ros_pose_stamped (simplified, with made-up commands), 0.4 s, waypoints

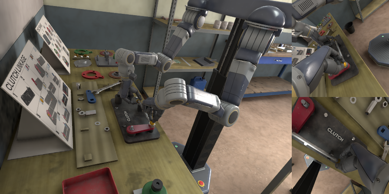R 438 -5 43, -75 2 -66, 66 0 -75, 7, tips 16 30 125, 16 59 125, 7 45 63, -10 43 56, -22 41 51. L 434 183 71, 1 -2 -100, 2 100 -2, 0, tips 15 -41 123, 24 -56 126, 6 -54 122, -10 -41 60, -22 -41 54. Base. Camera 743 694 527, -38 -77 -51, -92 36 15
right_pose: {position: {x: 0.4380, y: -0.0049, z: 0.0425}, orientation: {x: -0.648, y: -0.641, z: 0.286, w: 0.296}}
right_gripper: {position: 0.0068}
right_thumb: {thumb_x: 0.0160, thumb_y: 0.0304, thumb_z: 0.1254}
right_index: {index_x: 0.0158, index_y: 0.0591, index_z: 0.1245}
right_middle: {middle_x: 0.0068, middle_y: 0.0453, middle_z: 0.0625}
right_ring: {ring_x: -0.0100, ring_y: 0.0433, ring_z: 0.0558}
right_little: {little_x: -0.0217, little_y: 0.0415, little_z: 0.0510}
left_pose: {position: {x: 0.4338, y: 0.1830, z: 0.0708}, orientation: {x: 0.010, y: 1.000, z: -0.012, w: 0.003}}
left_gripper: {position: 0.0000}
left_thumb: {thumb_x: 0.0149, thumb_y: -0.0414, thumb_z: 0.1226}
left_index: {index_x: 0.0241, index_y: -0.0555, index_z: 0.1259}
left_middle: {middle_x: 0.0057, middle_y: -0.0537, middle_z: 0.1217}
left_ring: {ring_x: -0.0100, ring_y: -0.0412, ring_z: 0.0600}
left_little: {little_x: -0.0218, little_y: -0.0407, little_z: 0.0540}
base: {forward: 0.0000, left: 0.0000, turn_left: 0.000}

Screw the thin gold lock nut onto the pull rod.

right_pose: {position: {x: 0.4395, y: -0.0043, z: 0.0422}, orientation: {x: -0.648, y: -0.640, z: 0.288, w: 0.297}}
right_gripper: {position: 0.0136}
right_thumb: {thumb_x: 0.0160, thumb_y: 0.0248, thumb_z: 0.1256}
right_index: {index_x: 0.0158, index_y: 0.0639, index_z: 0.1249}
right_middle: {middle_x: 0.0067, middle_y: 0.0446, middle_z: 0.0628}
right_ring: {ring_x: -0.0103, ring_y: 0.0428, ring_z: 0.0559}
right_little: {little_x: -0.0214, little_y: 0.0415, little_z: 0.0510}
left_pose: {position: {x: 0.4345, y: 0.1841, z: 0.0629}, orientation: {x: 0.009, y: 1.000, z: -0.011, w: 0.000}}
left_gripper: {position: 0.0003}
left_thumb: {thumb_x: 0.0161, thumb_y: -0.0438, thumb_z: 0.1224}
left_index: {index_x: 0.0231, index_y: -0.0510, index_z: 0.1243}
left_middle: {middle_x: 0.0061, middle_y: -0.0562, middle_z: 0.1246}
left_ring: {ring_x: -0.0101, ring_y: -0.0412, ring_z: 0.0602}
left_little: {little_x: -0.0214, little_y: -0.0408, little_z: 0.0540}
base: {forward: -0.0001, left: 0.0001, turn_left: 0.000}
